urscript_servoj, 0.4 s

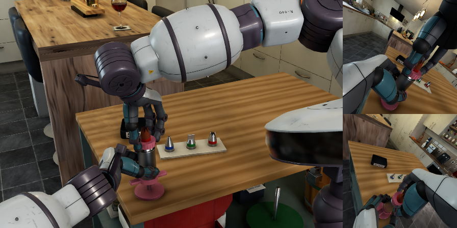R joints 162 7 -107 96 -83 102 -50, 695 103 165, -2 -1 -100, 62 -78 -1, 42, tips 22 24 153, 30 88 155, 5 86 155. L joints 113 70 -79 133 38 -35 124, 695 109 85, 22 -86 -46, -97 -26 0, 39, tips 21 -26 153, 30 -85 155, 6 -85 154. Torso joints 275. Camera -120 368 647, 83 -34 -44, -39 -92 -3
servoj([2.8225, 0.1296, -1.8745, 1.6717, -1.4402, 1.7726, -0.8664]) # right
rq_move(164) # right
set_thumb([0.022, 0.024, 0.153]) # right
set_index([0.030, 0.088, 0.155]) # right
set_middle([0.005, 0.086, 0.155]) # right
servoj([1.9666, 1.2256, -1.3846, 2.3129, 0.6685, -0.6148, 2.1711]) # left
rq_move(172) # left
set_thumb([0.021, -0.026, 0.153]) # left
set_index([0.030, -0.085, 0.155]) # left
set_middle([0.006, -0.085, 0.154]) # left
set_torso([0.275])

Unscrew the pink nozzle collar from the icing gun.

servoj([2.7041, 0.3740, -1.7108, 1.8987, -1.7617, 1.4260, -1.6012]) # right
rq_move(195) # right
set_thumb([0.022, 0.036, 0.151]) # right
set_index([0.030, 0.079, 0.153]) # right
set_middle([0.006, 0.082, 0.153]) # right
servoj([1.9657, 1.2245, -1.3839, 2.3129, 0.6663, -0.6141, 2.1731]) # left
rq_move(204) # left
set_thumb([0.023, -0.058, 0.144]) # left
set_index([0.029, -0.064, 0.148]) # left
set_middle([0.007, -0.074, 0.150]) # left
